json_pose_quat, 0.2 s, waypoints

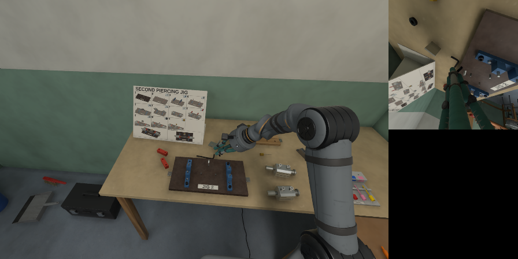R 598 110 78, 29 52 -80, -44 -67 -60, 16. Base. Camera 23 176 710, 75 7 -66, 9 -100 0
{"arm": {"position": [0.598, 0.110, 0.078], "rotation": [0.309, -0.911, 0.265, -0.071], "gripper": 0.016}, "base": [0.000, 0.000, 0.000]}

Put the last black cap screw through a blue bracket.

{"arm": {"position": [0.592, 0.142, 0.081], "rotation": [0.397, -0.905, 0.143, -0.053], "gripper": 0.000}}
